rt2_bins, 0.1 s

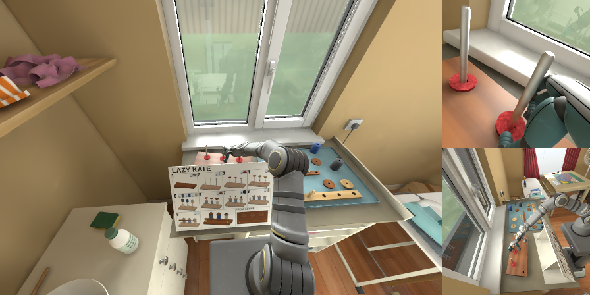R 630 106 44, -3 44 -90, 100 8 0, 28, tips 13 11 91, 13 67 91, 5 37 62. Base. Camera 22 153 717, 72 -5 -69, -6 -100 0

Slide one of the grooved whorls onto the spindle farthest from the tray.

0 128 128 141 128 128 128 166 128 128 128 128 128 128 128 128 128 128 128 128
